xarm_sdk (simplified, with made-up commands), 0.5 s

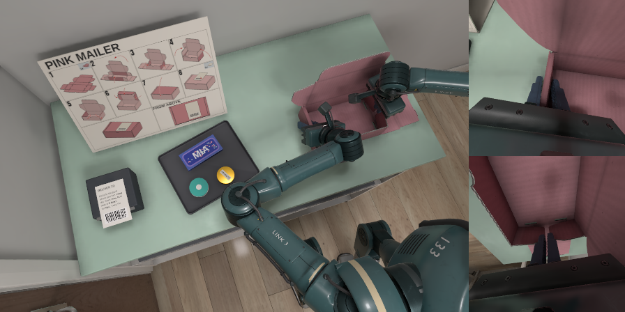R 500 -96 61, 4 -26 -96, 99 14 0, 5. L 514 120 26, 64 17 -75, 4 -98 -19, 19. Base. Camera 188 422 958, 29 -7 -95, -25 -97 0
right.set_servo_cartesian([499.8, -95.9, 60.6, -179.9, 15.3, 98.2])
right.set_gripper_position(37)
left.set_servo_cartesian([513.7, 119.6, 26.3, -165.8, -39.6, -6.7])
left.set_gripper_position(149)
base.move(0.0, 0.0, 0.0)

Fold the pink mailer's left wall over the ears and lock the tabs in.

right.set_servo_cartesian([500.7, -96.3, 54.8, -179.8, 15.2, 98.2])
right.set_gripper_position(57)
left.set_servo_cartesian([514.9, 121.5, 27.5, -164.9, -40.9, -7.3])
left.set_gripper_position(100)
